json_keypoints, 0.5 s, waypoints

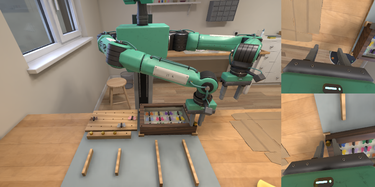R 582 232 84, 0 0 -100, 0 -100 0, 26. L 489 409 162, 0 0 -100, 0 -100 0, 60. Base. Camera 1024 -4 528, -85 -2 -53, 0 100 -3
{"right": {"points": [581.6, 232.9, 203.9, 581.5, 255.5, 83.9, 581.6, 209.3, 84.0]}, "left": {"points": [489.5, 408.6, 281.7, 489.2, 368.8, 161.6, 488.9, 449.1, 161.8]}, "base": [0.0, 0.0, 0.000]}

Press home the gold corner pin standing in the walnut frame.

{"right": {"points": [580.7, 232.4, 228.7, 581.2, 255.4, 108.7, 581.3, 209.1, 108.8]}, "left": {"points": [488.6, 408.4, 282.1, 488.5, 368.3, 162.1, 488.3, 448.6, 162.1]}, "base": [-0.1, 0.2, 0.000]}
